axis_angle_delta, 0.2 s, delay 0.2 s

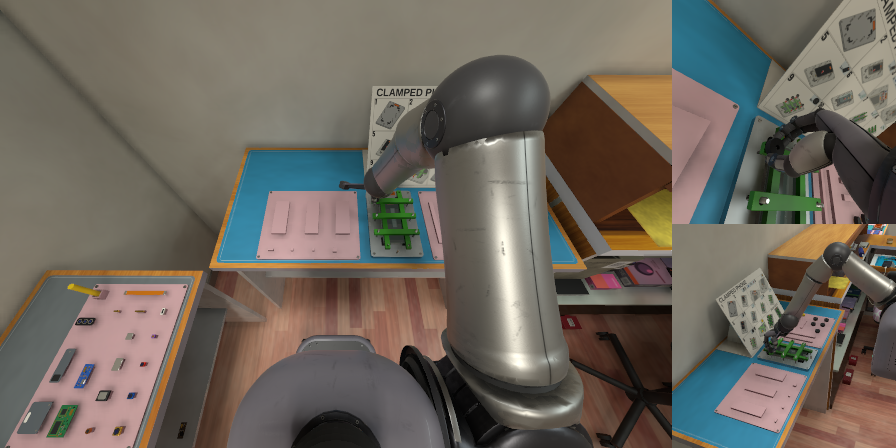R 542 -121 56, 0 0 -100, 92 -40 0, 18, tips 12 24 104, 20 56 105, 6 55 105, -9 36 47. Base. Head 0 59. Camera 119 1 602, 52 0 -86, 0 -100 0

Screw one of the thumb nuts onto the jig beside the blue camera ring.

position: 0.0 0.1 0.0; rotation: 0.01 0.00 1.00 36.0; gripper: 2.7; thumb: -0.1 -0.5 0.0; index: 0.0 0.5 0.0; middle: 0.0 0.5 0.0; ring: 0.0 -0.1 0.1
base: 0.0 0.0 0.0
